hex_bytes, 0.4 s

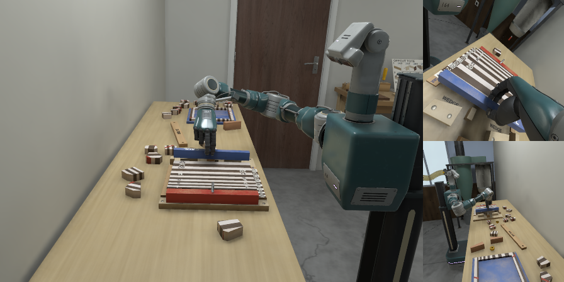R 8 408 1130, 1 100 -1, 1 -1 -100, 15, tips 14 31 124, 23 62 125, 6 61 126, -10 43 56, -22 42 51. Base. Camera 1316, 1 32 95, 100 -3 0

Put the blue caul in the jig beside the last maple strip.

8097E28807D18317E3FF8800800800800800800800800800800800800800800800800800800
